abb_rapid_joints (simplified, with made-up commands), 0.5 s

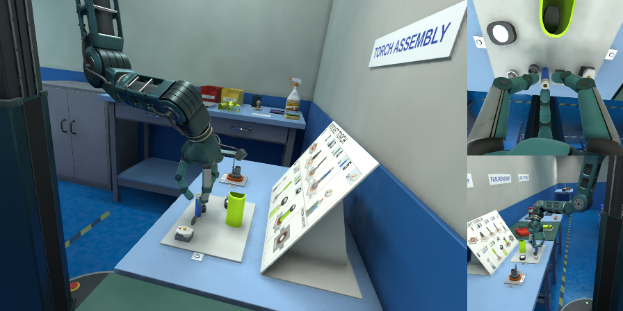R joints 54 4 85 40 -88 90, 326 -217 64, 0 0 -100, -82 -57 0, 26, tips 0 -21 152, 19 11 153, -19 11 153. Torso joints 838. Base. Camera 197 -768 361, 34 89 -31, 94 -32 11
MoveAbsJ [53.9,3.9,85.1,39.9,-88.4,90.4], v10, fine, tool0;
g_MoveTo 25.8;
Set_thumb [0.0,-20.7,152.1];
Set_index [18.7,10.8,153.0];
Set_middle [-18.5,10.7,152.9];
Set_torso [838.1];
Set_base [0.0,0.0,0.0];

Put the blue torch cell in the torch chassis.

g_MoveTo 8.7;
Set_thumb [0.0,-13.8,152.2];
Set_index [11.6,7.0,152.4];
Set_middle [-11.4,6.9,152.3];
